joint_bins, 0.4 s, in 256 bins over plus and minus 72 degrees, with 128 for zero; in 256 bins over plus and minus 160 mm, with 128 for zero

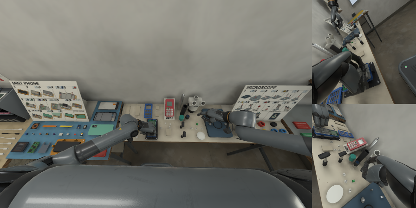R joints 17 96 -70 119 20 -6 50, 417 -327 133, -1 1 -100, 83 56 0, 0, tips 36 77 94, 30 110 121, 6 40 65, -13 37 60. L joints 6 43 -54 114 47 -47 -31, 359 52 42, 1 -1 -100, -17 99 -1, 1, tips 17 -33 107, 25 -56 109, 6 -44 67, -13 -41 60. Torso joints 774. Base. Camera 121 1 757, 56 1 -83, 2 -100 0

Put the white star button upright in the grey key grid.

128 128 128 128 128 128 128 0 128 128 128 128 128 128 128 128 128 128 128 128 127 127 127 126 128 130 127 0 128 128 128 128 128 128 128 128 128 128 128 128 128 128 128 128
